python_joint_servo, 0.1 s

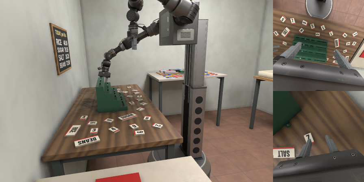R joints 66 30 -98 41 -43 18 -139, 654 -331 83, 22 35 -91, 90 -43 5, 47. L joints 117 11 -103 128 -68 17 -153, 380 77 414, 0 0 -100, 0 100 0, 110. Torso joints 921. Base. Camera 520 1291 419, -11 -96 -25, -99 13 -4
right.servo_j([1.145, 0.524, -1.719, 0.723, -0.743, 0.314, -2.419])
right.gripper.move(0.047)
left.servo_j([2.045, 0.196, -1.793, 2.234, -1.184, 0.290, -2.669])
left.gripper.move(0.110)
torso.move(0.921)
base.move(0.000, 0.000, 0.000)

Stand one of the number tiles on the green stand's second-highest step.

right.servo_j([1.143, 0.495, -1.771, 0.738, -0.771, 0.316, -2.460])
left.servo_j([2.044, 0.197, -1.793, 2.234, -1.184, 0.290, -2.670])
